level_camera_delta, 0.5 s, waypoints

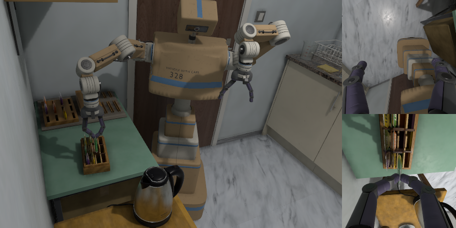R -256 757 952, 6 100 -8, 95 -3 32, 0, tips 0 -5 145, 0 8 145. L 367 599 1115, 0 100 0, -100 0 0, 126, tips 0 75 146, 0 -74 147. Base. Camera 937, 6 54 84, 99 -10 0

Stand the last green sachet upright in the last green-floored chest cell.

R512500492499500499500t500520488i500469480 L500500500500500500500 B500500500
